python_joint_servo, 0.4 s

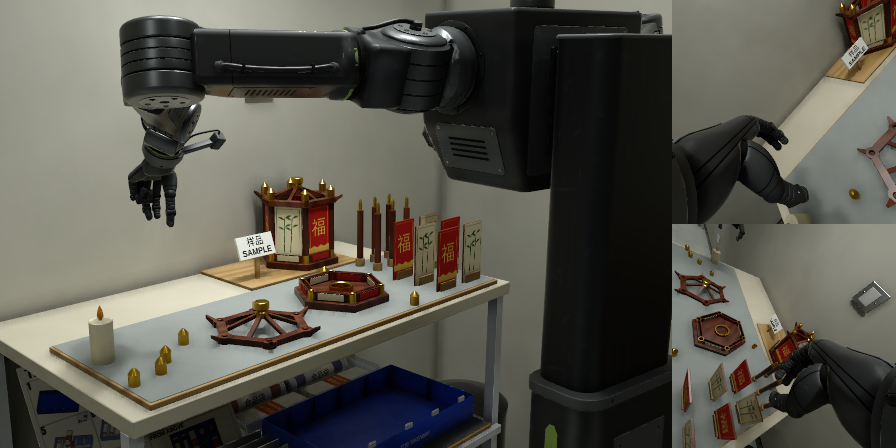R joints 112 68 -118 100 111 -47 -23, 528 -290 303, -1 0 -100, 69 72 -1, 15, tips 13 26 103, 19 54 104, 5 54 104, -8 34 54, -18 33 49. L joints 107 78 -122 111 61 -45 46, 509 370 235, 0 0 -100, -100 0 0, 57, tips 13 -4 105, 20 -74 105, 5 -74 105, -8 -34 55, -18 -33 50. Torso joints 823. Base. Camera -704 883 507, 79 -57 -22, -58 -81 0
right.servo_j([1.957, 1.185, -2.063, 1.744, 1.933, -0.815, -0.404])
right.gripper.move(0.015)
right.move_thumb(0.013, 0.026, 0.103)
right.move_index(0.019, 0.054, 0.104)
right.move_middle(0.005, 0.054, 0.104)
right.move_ring(-0.008, 0.034, 0.054)
right.move_little(-0.018, 0.033, 0.049)
left.servo_j([1.860, 1.368, -2.125, 1.933, 1.069, -0.783, 0.797])
left.gripper.move(0.057)
left.move_thumb(0.013, -0.004, 0.105)
left.move_index(0.020, -0.074, 0.105)
left.move_middle(0.005, -0.074, 0.105)
left.move_ring(-0.008, -0.034, 0.055)
left.move_little(-0.018, -0.033, 0.050)
torso.move(0.823)
base.move(0.000, 0.000, 0.000)

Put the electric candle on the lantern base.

right.servo_j([1.809, 1.123, -1.966, 1.496, 2.183, -0.941, -0.893])
right.gripper.move(0.021)
right.move_thumb(0.013, 0.022, 0.104)
right.move_index(0.020, 0.057, 0.105)
right.move_middle(0.005, 0.057, 0.105)
right.move_ring(-0.008, 0.034, 0.056)
right.move_little(-0.018, 0.032, 0.050)
left.servo_j([1.735, 1.458, -2.171, 1.715, 1.211, -0.528, 0.484])
left.gripper.move(0.058)
left.move_index(0.020, -0.075, 0.105)
left.move_little(-0.018, -0.033, 0.051)
